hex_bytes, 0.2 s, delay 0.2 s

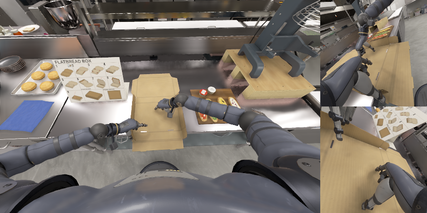R 18 664 386, 1 100 0, -87 0 49, 73, tips 15 -13 122, 15 107 123, 6 44 74, -10 41 66, -22 39 60. L -128 630 229, 32 95 -1, -73 25 -64, 73, tips 15 13 123, 15 -106 124, 6 -44 74, -10 -40 66, -21 -39 60. Base. Head -4 57. Camera 676, 0 84 55, 100 0 0

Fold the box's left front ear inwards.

80080080080080080063E80080080080080080080080080080080080080080080074E6E680A83670C77640C800800800800800800800800800800800800800800800800800800800800
